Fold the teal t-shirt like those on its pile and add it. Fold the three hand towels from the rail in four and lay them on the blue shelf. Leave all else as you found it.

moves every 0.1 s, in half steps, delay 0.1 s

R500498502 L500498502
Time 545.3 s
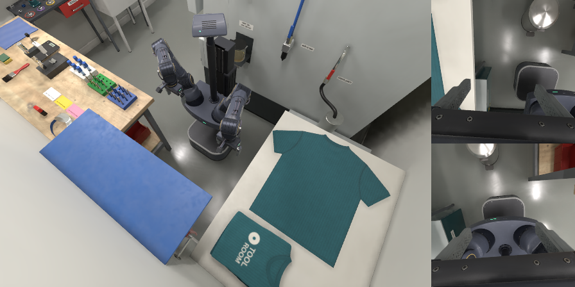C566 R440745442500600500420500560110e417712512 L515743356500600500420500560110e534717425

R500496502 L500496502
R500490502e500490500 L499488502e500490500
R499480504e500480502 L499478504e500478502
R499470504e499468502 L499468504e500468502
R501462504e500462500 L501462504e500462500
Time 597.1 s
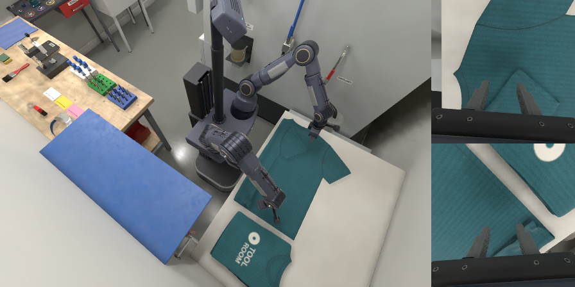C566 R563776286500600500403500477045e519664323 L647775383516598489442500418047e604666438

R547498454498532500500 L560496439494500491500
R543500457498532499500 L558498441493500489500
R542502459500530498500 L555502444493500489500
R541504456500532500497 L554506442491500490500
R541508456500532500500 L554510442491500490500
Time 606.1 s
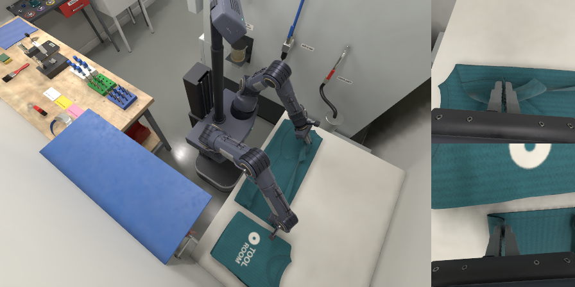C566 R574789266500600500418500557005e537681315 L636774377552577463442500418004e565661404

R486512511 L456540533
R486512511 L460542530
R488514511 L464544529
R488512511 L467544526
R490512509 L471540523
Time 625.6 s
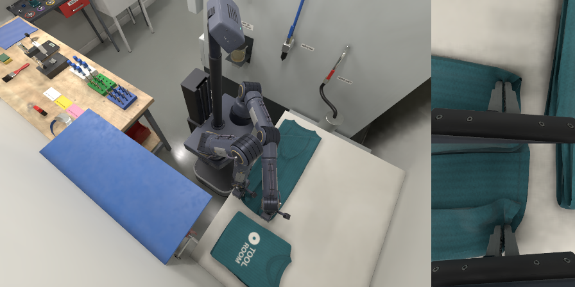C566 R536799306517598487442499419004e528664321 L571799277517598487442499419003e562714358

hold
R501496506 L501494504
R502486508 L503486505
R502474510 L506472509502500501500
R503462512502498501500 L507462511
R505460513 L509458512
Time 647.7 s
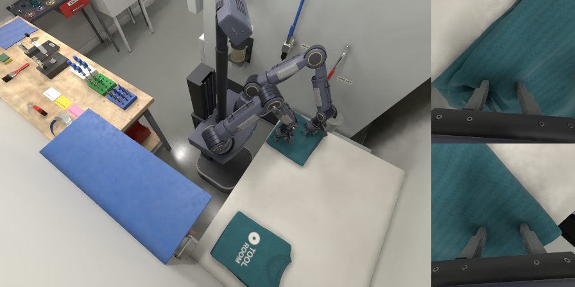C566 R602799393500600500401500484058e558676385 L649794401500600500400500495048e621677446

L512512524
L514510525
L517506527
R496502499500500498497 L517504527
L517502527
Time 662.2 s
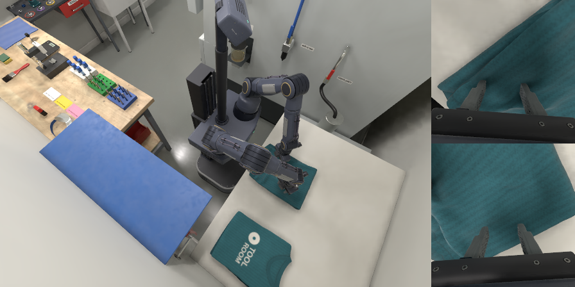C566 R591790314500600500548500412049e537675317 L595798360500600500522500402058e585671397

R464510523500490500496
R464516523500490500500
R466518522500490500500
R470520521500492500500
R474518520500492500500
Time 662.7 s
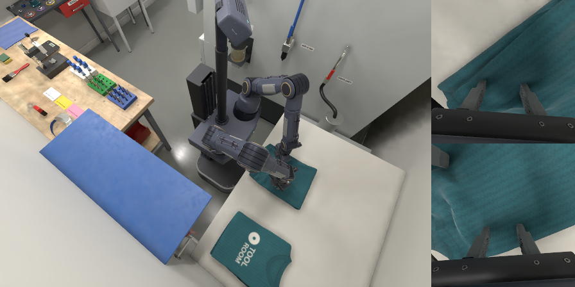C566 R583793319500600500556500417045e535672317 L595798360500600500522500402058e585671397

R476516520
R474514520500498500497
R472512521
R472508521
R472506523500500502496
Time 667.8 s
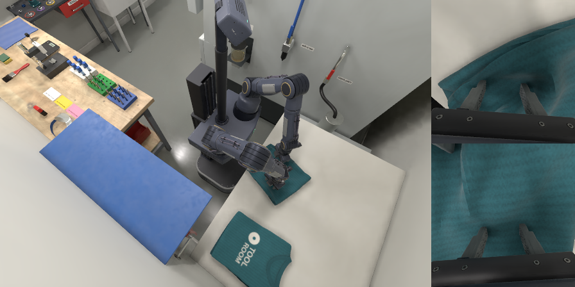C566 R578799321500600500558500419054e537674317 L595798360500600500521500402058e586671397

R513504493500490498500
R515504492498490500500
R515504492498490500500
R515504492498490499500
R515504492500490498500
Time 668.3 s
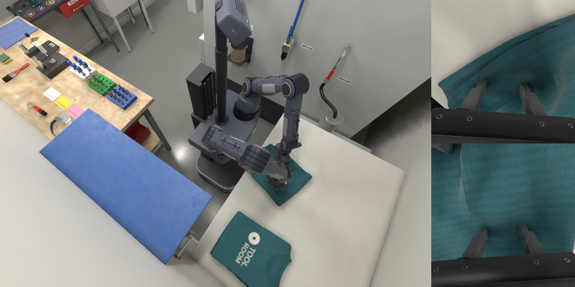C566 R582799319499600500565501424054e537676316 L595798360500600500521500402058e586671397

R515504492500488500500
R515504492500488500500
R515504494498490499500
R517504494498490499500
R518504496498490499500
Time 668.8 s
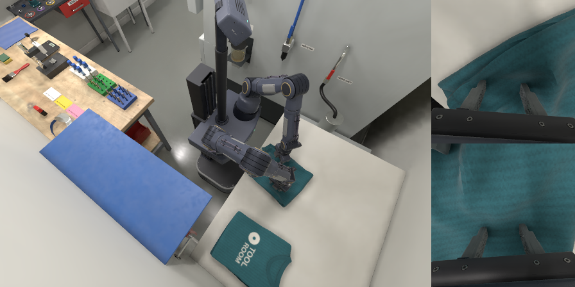C566 R585799317500600501571501430054e538678314 L595798360500600500521500402058e586671397

R515504494500488498500
R515504494500488498500
R515504494500490500500
R518504496498490500500
R518504498498490499500
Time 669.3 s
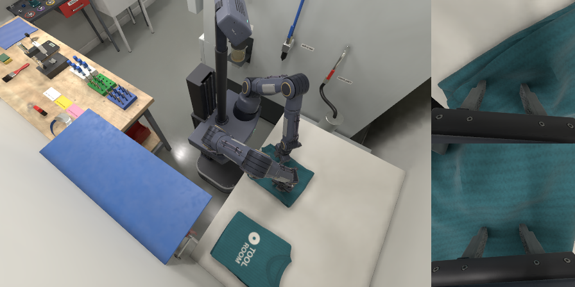C566 R589799316500600501578501437054e539680313 L595798360500600500521500402058e586671397

R518504498500488498500
R516504498500490498500
R514504497500492500500
R512504499498492500500
hold
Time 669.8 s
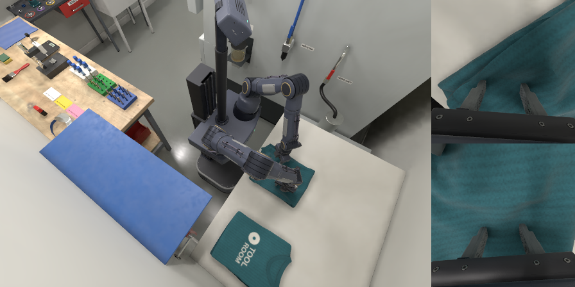C566 R594799315500600501583501444054e541682312 L595798360500600500522500402058e586671397

R504504501500498498500
hold
hold
hold
R491504498 L490504500
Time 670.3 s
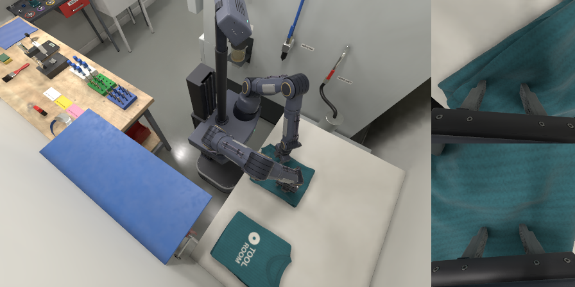C566 R595799314499600501584501446054e541683312 L595798360500600500522500402058e586671397

R482504494 L480504494
R468504485 L467504489
R454504480498498500500 L453504484500498500500
R446504480 L446504480
R446504478 L444504478
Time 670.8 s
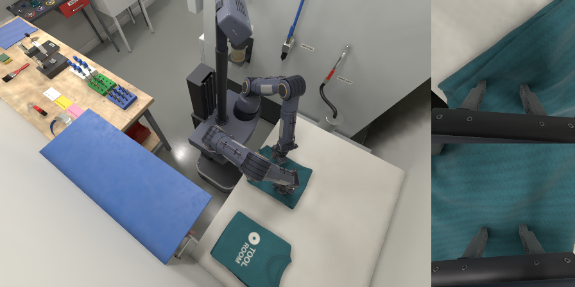C566 R589799311500600500584500446054e538681311 L588798357500600499523499403058e581671394

R446504478 L446504480
R447504477 L446504480
R448504479500498500500 L446504480
R446504480 L444504480
R446504480 L446504480500498502500
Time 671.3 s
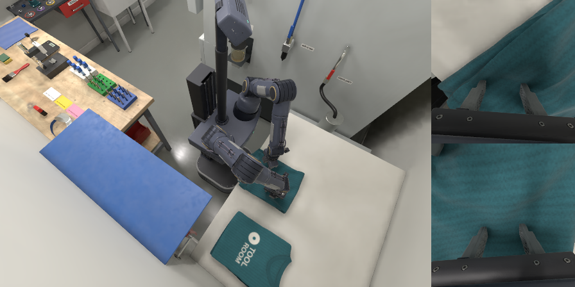C566 R576798306500600500585500447054e529678308 L576798351500600500523499403058e572671390

R446504480 L446504480
R446504478 L446504480
R447504477498498500500 L446504480500500500500
R448504479 L446504482
R448504481 L448504481
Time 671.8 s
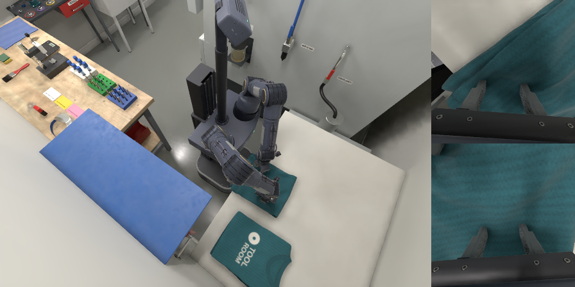C566 R564798300501600500585499448054e520675306 L563798345500600500524499403058e563673387

R458504485 L459504485
R471504490 L469504491
R485504495 L483504498
hold
hold
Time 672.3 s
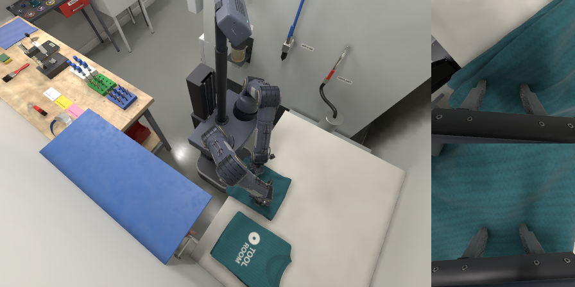C566 R557799297500600500585500448054e515674305 L556798342500600500524499403058e557674385

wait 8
R497494503 L497494503
R497484503 L497482503
R497470503500498500500 L497468503e510482516
R499458502500498500514 L499458502500500500513
R499448504 L501450506
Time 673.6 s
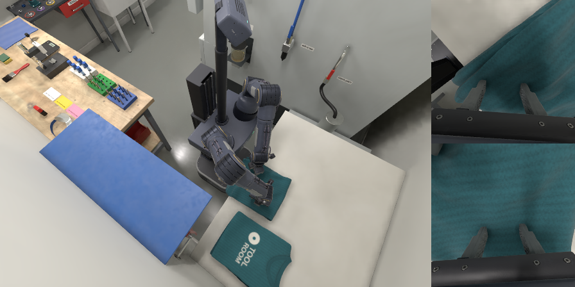C566 R556796297500600500585500448054e513672307 L555795342500600500524500403058e557672387

R497448507500500500528 L500448508500500500526
R495446505 L501446512
R493446506500500500514 L502446516500500500522
R494454508 L504454516
R494464508 L503466514
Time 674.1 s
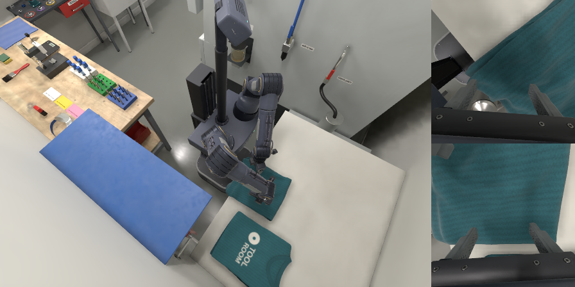C566 R556783297500600500586500448090e505665312 L556782344500600500524500403090e558664396

L502482508
R499494502 L499494504
hold
R499498502
hold
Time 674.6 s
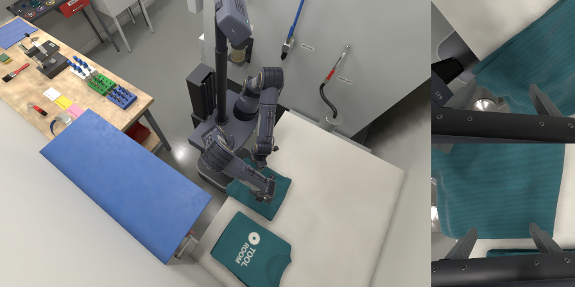C566 R555778298500600500586500448090e503663315 L556778346500600500524500403090e558662399

hold
R501498504 L501498504
R501498506 L501500506
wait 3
B499500498
B494501490
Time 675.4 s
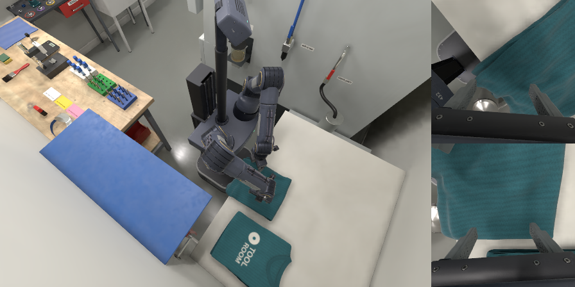C566 R555778298500600500586500448090e503663315 L556778346500600500524500403090e559662399

B486503479
B477506466
B469508455
B463509444
B457511435
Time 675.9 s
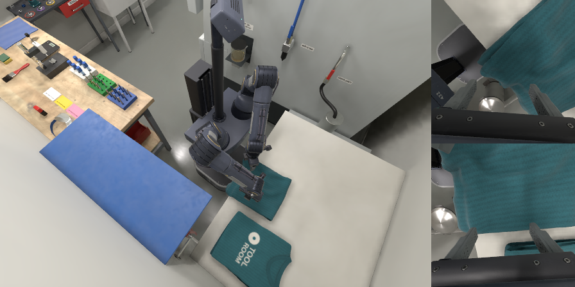C566 R539778302500600500581500441090e488663323 L544778349500600500515500401090e551661402

B452513427
B449514422
B447514418
B446515417
B447515418
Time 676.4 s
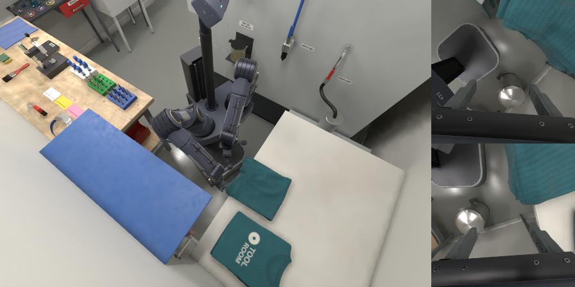C566 R494778319500600500563500422090e450663353 L511778364500600500490500401090e532661413

B449515421
B451513425
B456511434
B460510440
B469508452
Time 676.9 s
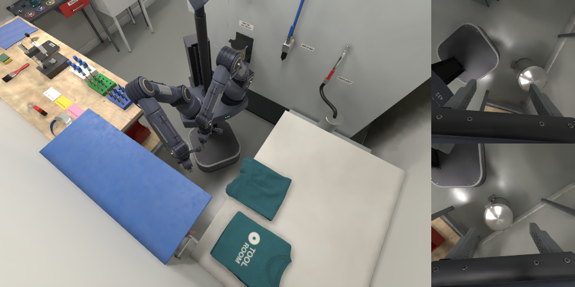C566 R453778350500600500539500408090e420663394 L482778388500600500463500407090e515662430

B475506462
B483504474
B492502488
hold
hold
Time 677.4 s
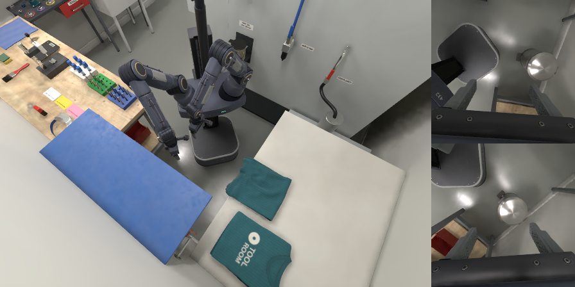C566 R438778367500600500528500404090e411663414 L471778401500600500452500412090e509662439

hold
L499500502
L496506499499498504500
L494514493497496507500
L491522488494494512500
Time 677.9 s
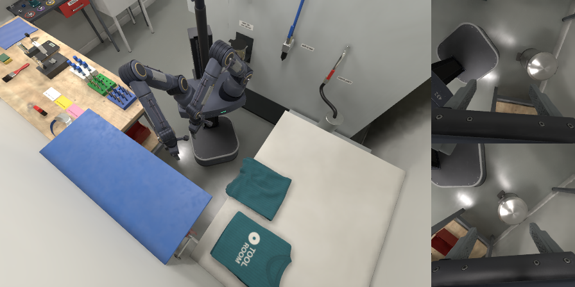C566 R438778367500600500528500404090e411663414 L471778400499600500453499412090e509662438

L488528482493490514500
L486534476491488516500
L485540471490486519500
L486542464489484521500
L488544458487480522500
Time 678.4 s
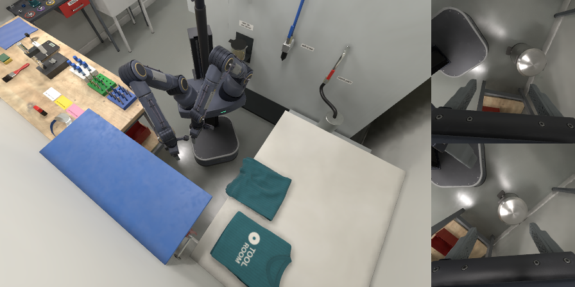C566 R438778366500600500528500404090e411663414 L467787395487599493461488409090e508666432

L493546452483478523500
L500548447479474523500
L510546444476472522500
L521546440474468520500
L533544439474468519500e504548454
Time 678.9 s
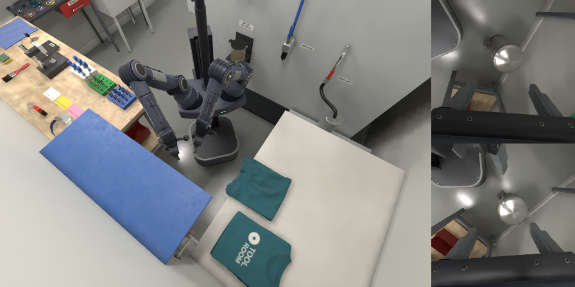C566 R438778366500600500528500404090e411663414 L466799381472592473485468406090e507675422

L548540440471466515500e511552450
L564536440467464510500e511554452
L578534445464462506500e510558455
L588528453464462502500e510560457
L597522465465462498500e511560460
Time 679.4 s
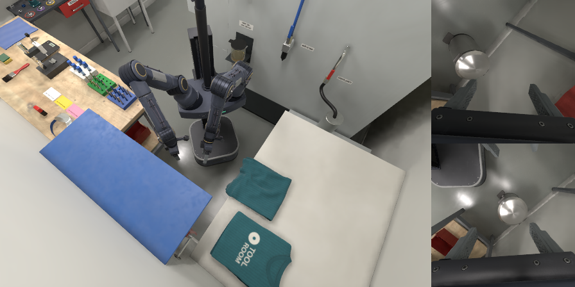C566 R438778366500600500528500404090e411663414 L479809366475577442517444419090e509688411

L605516474464464494500e514562462
L607510485465466490500e515562466
L610504495466466485500e516562470
L608496506467468483500e518560473
L602490515469472483500e517558477
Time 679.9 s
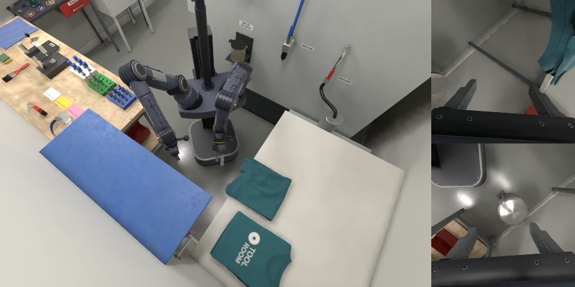C566 R438778366500600500528500404090e411663414 L505813360502556417534422447090e513703401

L591486522471476480500e516558480
L582484526473478480500e516554482
L570480529477480479500e515550486
L563480531479484480500e514544489
L553480533483486481500e514538491
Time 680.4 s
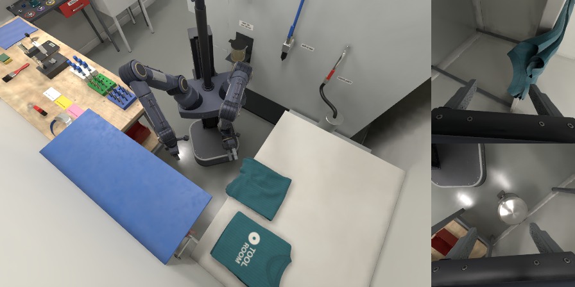C566 R438778366500600500528500404090e411663414 L528810365528533410527407475090e517716396

L544482529486488483500e511534493
L532484523489492486500e509528496
L525488519491494490500e509520496
L516488515492496494500e507512496
hold
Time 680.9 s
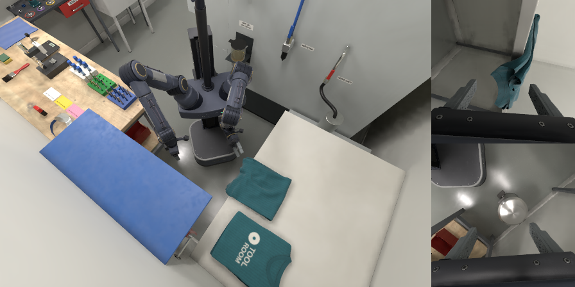C566 R438778366500600500528500404090e411663414 L538806371539518410516402488090e520724395

L503498505498498499500
hold
hold
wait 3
R506500499498500499500
R515506492497500495500
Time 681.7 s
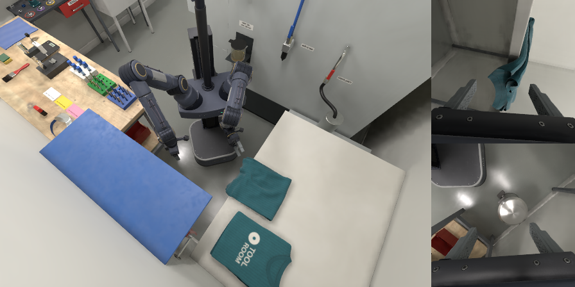C566 R438778366500600500528500404090e411663414 L539805372541515410514402490090e521725395

R529514485494498491500
R542522478491498488500e512514473
R556528468488498484500e519516465
R567532462485498481500e523522458
R576536456483496479500e524526451
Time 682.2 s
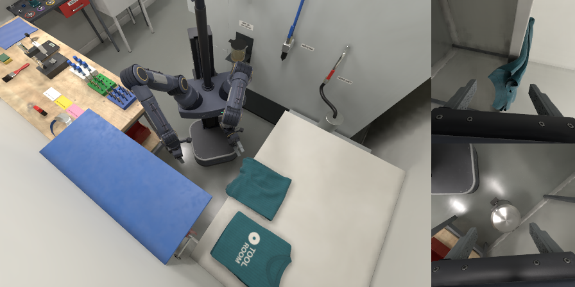C566 R446782362509599494529492405090e413666409 L539805372541515410514402490090e521725395

R583540452480498478500e531532448
R589542450476500477500e538536444
R591542448474500475500e545538444
R593540448472500476500
R592542446468502479500
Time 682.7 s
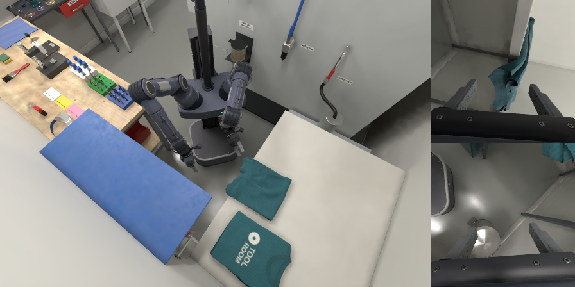C566 R467793349528593477526470408090e422674396 L539805372541515410514402490090e521725395

R587540449465502481500
R581538452463502482500e575554452
R574534456461504484500e574560456
R565530460460504489500
R558526468457504492500
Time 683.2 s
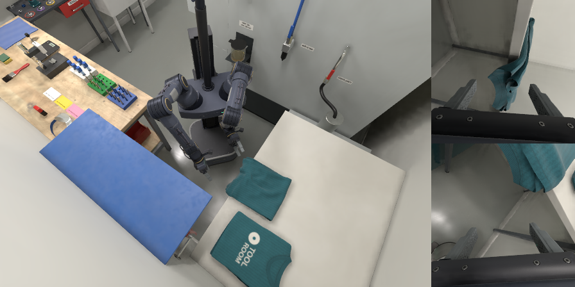C566 R489804336542577451517441421090e439687383 L539805372541515410514402490090e521725395

R551520474455502494500e590562479
R543512482456502496500e589560487
R539506489458500497500e585558495
R532500495459500499500e578554500
R529496499459498501500e573554506
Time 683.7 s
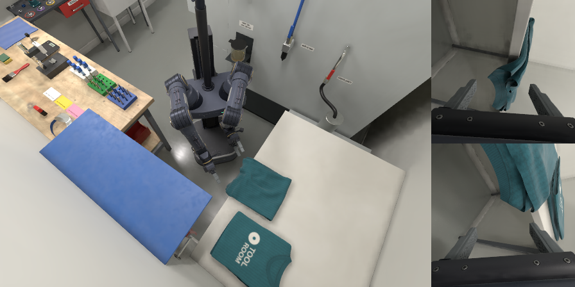C566 R502809329545551427512415448090e461702378 L539805372541515410514402490090e521725395

R526492506461496501500e566548509
R521488510465496500500e554544510
R517488512469498501500e548540511
R513488513473498500500e540534511
R513488511479496499500e536530512
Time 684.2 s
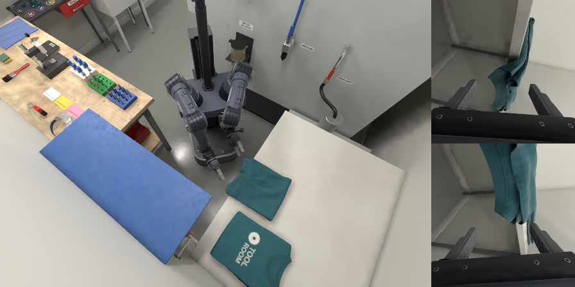C566 R507807330547526416514403478090e477713381 L539805372541515410514402490090e521725395

R508490508485498499500
R506492507490498500500
hold
hold
hold
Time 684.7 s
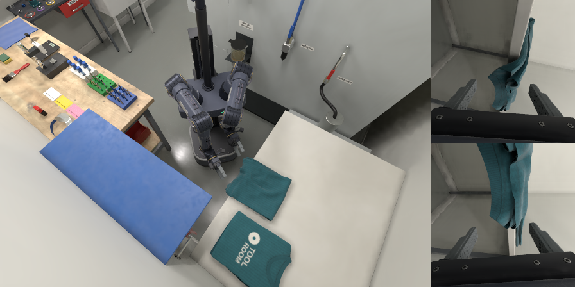C566 R510805332549516414514402490090e482718383 L539805372541515410514402490090e521725395

hold
hold
R499498502
R497498503
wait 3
R503498497500500500503 L503500497500500500503e494496501
R504498491500500500509 L504500493500500500508e486492503
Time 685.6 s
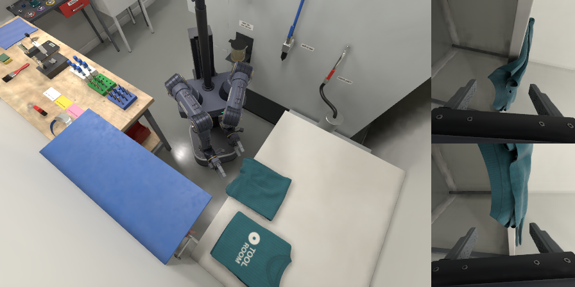C566 R509805332549516414514402490090e482718382 L539806372541515410514402490090e521725395

R508498482 L507500484
R511498475500500500515 L509500477500500500514
R514498470 L512500473
R515496468500500500505 L514500470500500500520
R515496466 L516500470
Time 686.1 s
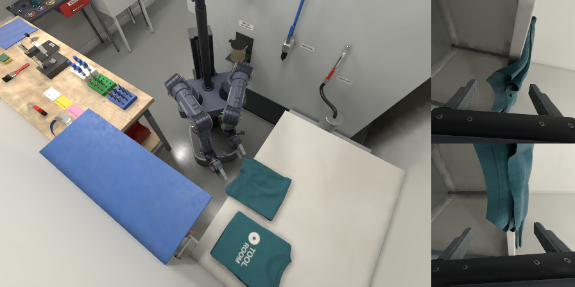C566 R512805326549516414514402490109e482718382 L541806367541515410514402490090e520723395

R516498463 L517500467
R518498463 L517498467
R520498462 L517498465
R520498461 L518498463
R520498461 L518498463
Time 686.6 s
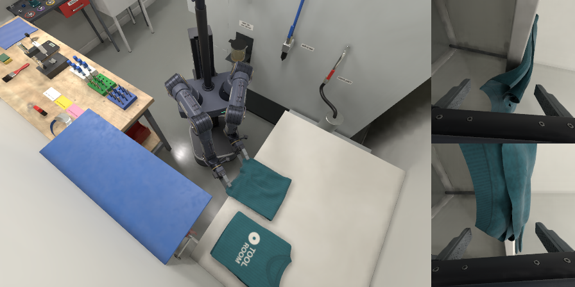C566 R517805316549516414514402490110e482719382 L546806358541515410514402490110e524721394

R520498462 L518498463
R519498467 L517498467
R514498474 L513498474
R510498483 L509498484
R504498493
